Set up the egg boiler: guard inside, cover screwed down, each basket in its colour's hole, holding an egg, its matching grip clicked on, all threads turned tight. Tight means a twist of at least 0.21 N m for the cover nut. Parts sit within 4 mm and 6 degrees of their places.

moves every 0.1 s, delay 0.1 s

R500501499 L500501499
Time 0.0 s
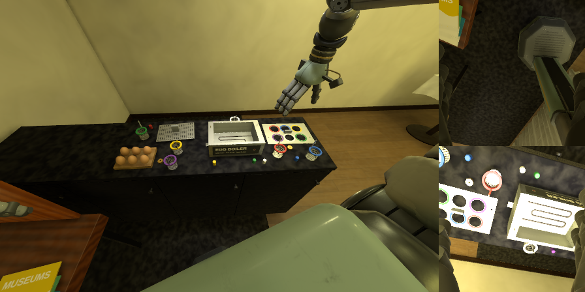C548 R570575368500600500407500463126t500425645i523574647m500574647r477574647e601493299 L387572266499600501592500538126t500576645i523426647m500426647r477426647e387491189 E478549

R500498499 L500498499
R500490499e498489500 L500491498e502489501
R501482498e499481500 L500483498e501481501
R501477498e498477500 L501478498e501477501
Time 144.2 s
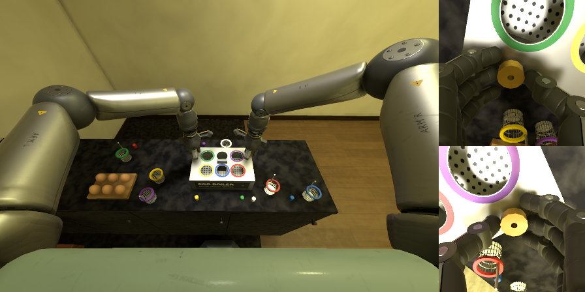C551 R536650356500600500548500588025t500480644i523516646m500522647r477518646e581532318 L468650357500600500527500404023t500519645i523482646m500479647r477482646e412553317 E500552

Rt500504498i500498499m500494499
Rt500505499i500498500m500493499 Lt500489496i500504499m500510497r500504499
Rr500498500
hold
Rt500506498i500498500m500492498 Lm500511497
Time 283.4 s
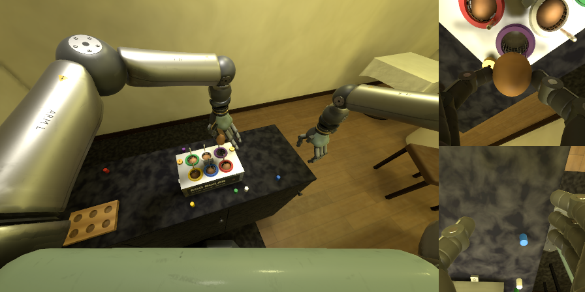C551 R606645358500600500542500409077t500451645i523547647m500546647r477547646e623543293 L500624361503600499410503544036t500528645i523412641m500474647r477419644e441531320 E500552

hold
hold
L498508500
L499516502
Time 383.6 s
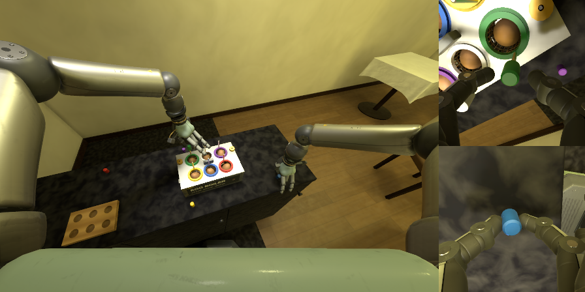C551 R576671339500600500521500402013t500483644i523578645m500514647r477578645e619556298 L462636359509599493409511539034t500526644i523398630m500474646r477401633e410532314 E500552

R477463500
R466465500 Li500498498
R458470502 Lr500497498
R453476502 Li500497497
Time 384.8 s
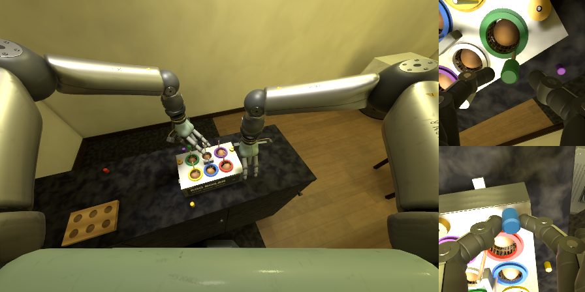C551 R522638341501600500521500402013t500483644i523578645m500514647r477578645e581536318 L461632359509599493409511539031t500525644i523400632m500477646r477398630e408529312 E500552

R452482501e456484506 L465486495501501500500t500500501i500496496m500499501
R451481502e457489504 L456500495
R453484501501500501500e458493502 L452512495500501501500e473510488
R455486502e457488499 L451515496500502501500e473513488
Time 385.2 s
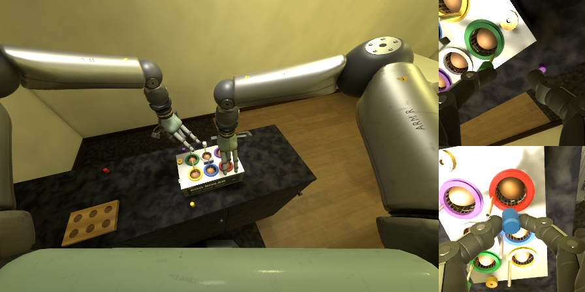C551 R503630342501600500521499402013t500483644i523578645m500514647r477578645e567531320 L448627358509599494409510540031t500525645i523400632m500476647r477398630e399526307 E500552

R464492501e461487496 L453517495501502501500e476512488
R475498500e471494497 L454517495501502502500e476515487
R487502499 L455517494
R496502499 L455517495501501501500
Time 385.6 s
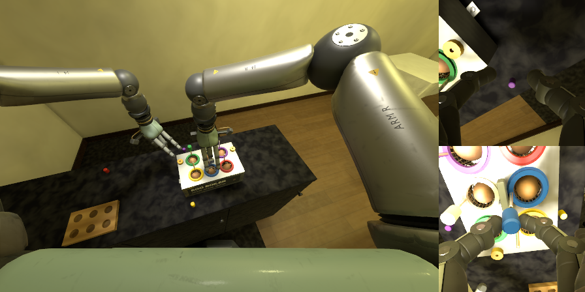C551 R486627343501600500521500402013t500483644i523578645m500514647r477578645e551528319 L424636356507600494410508543032t500525645i523400632m500476647r477398630e385534299 E500552

L455517496502502501500e480516485
R502501499 L454517495e482517486
L453517494501501502500e486513488
L452517495501502502500e487514488
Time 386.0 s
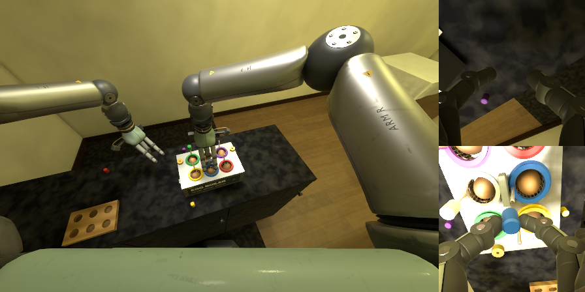C551 R485627343500600500521500402013t500483644i523578645m500514647r477578645e550528319 L403643353506600496411507545032t500525645i523400632m500476647r477398630e376541292 E500552

L453518495501502501500
L455517495501501501500
L454516496501501502500e493515493
L455516496502502502500e493515493
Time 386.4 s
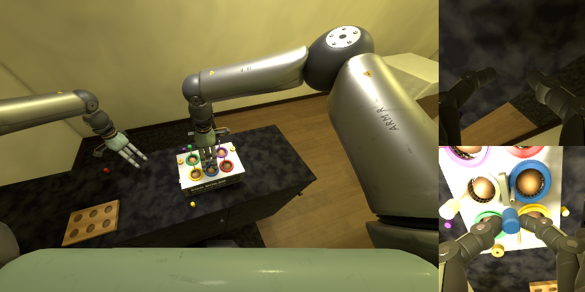C551 R486627343500600500521500402013t500483644i523578645m500514647r477578645e551528319 L381651352504600497412505547032t500525645i523400632m500476647r477398630e372547287 E500552

L454517495e496514496
L454517495501501501500e501513500
L454517495501501501500e502514504
L457516496502502501500
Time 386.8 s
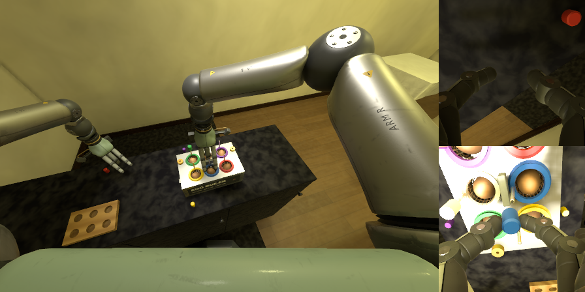C551 R486627343500600500521500402013t500483644i523578645m500514647r477578645e551528320 L360659349502600498413503549032t500525645i523400632m500476647r477398630e371553286 E500552

L462514496
L471510497501501502500
L479507497501501502500
L487505497501501501500
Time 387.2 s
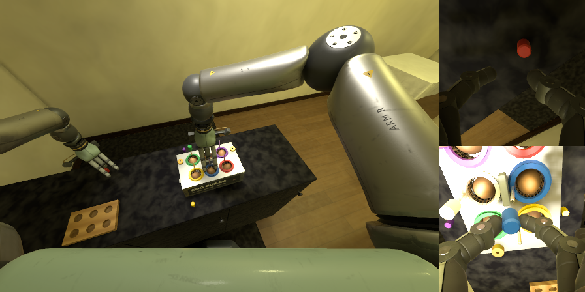C551 R486627343500600500521500402013t500483644i523578645m500514647r477578645e551528319 L344664348501600499414501551032t500525645i523400632m500476647r477398630e373558288 E500552

L493503497
hold
hold
hold
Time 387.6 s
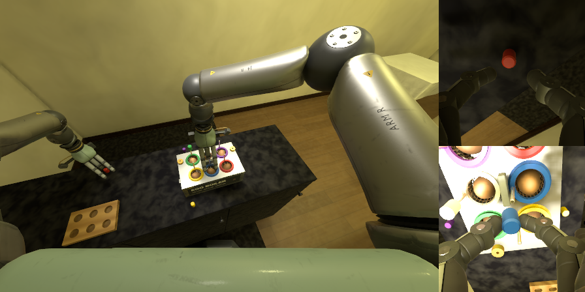C551 R486627343500600500521500402013t500483644i523578645m500514647r477578645e551528319 L341665348500600500414500552032t500525645i523400632m500476647r477398630e373559288 E500552

Rt500510496m500481491
hold
R503500499 L503500499
L504500499
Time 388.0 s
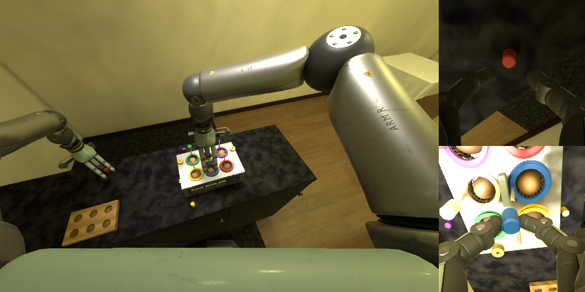C551 R486627343500600500521500402013t500483644i523578645m500513646r477578645e551528319 L341665348500600500414500552032t500525645i523400632m500476647r477398630e373559288 E500552

hold
hold
R501501498 L501499498
R501501498499501499500 L501500498
R502506498497501498500 L502509499
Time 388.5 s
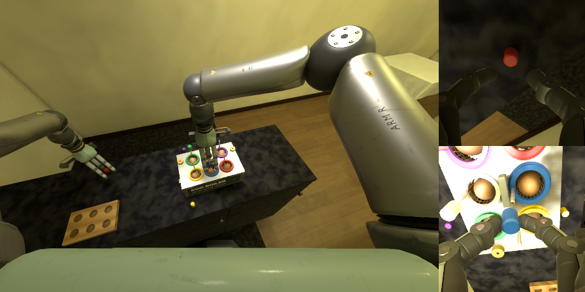C551 R486627343500600500521500402013t500482644i523578645m500513646r477578645e551528319 L342665348500600500414500552032t500525645i523400632m500476647r477398630e373559288 E500552

R503513499494500496500 L503521499t500498500i500497497m500502500
R503515499495500497500 L503526499t500495500m500505500
R502513499498500499500 L502524500t500494500m500506500
R502510499 L502515499t500494500i500497497m500506500
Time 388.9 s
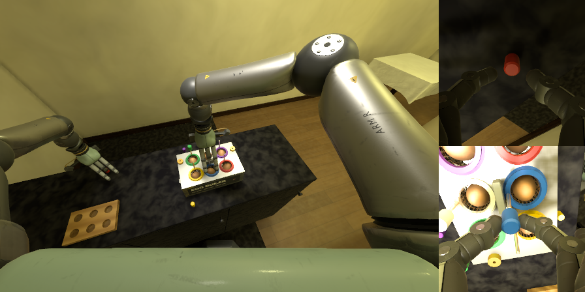C551 R487632343504600494520493402013t500482644i523578645m500513646r477578645e547532320 L342674348500600499414501552026t500523645i523401632m500479647r477398630e377566291 E500552

R502508498 Lt500494500m500506500
R502505497 L502499497t500494500m500506500
Lt500494500m500506500
R501501499 Lt500496498i500497497m500507497
